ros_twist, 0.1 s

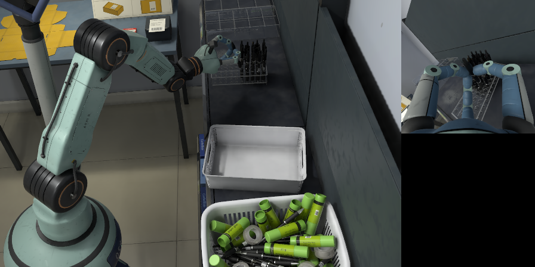R 459 528 161, 79 61 -6, 30 -47 -83, 6, tips 0 -7 132, 15 10 132, -8 3 130. Base. Camera 434 -744 1012, -7 72 -69, 100 1 -8

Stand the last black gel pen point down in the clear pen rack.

twist: {linear: {x: 0.035, y: 0.025, z: -0.013}, angular: {x: -0.44, y: 0.24, z: 0.12}}
gripper: {position: 0.000}
thumb: {thumb_x: 0.000, thumb_y: 0.000, thumb_z: 0.000}
index: {index_x: 0.000, index_y: 0.000, index_z: 0.000}
middle: {middle_x: 0.000, middle_y: 0.000, middle_z: 0.000}
cmd_vel: {linear: {x: 0.000, y: 0.000}, angular: {z: 0.00}}
